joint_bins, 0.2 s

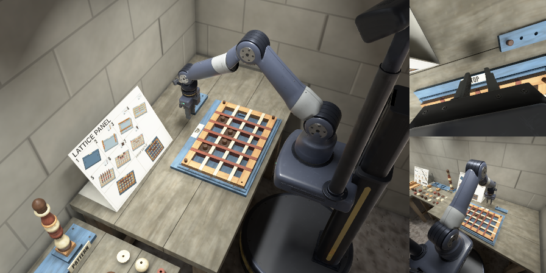R joints 3 58 65 0 57 -2, 620 -26 85, 0 0 -100, -1 -100 0, 32. Torso joints 539. Base. Camera 36 1026 1227, 30 -61 -73, -90 -43 -1

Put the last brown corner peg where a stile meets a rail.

142 137 108 128 138 114 75 128 128 128 128
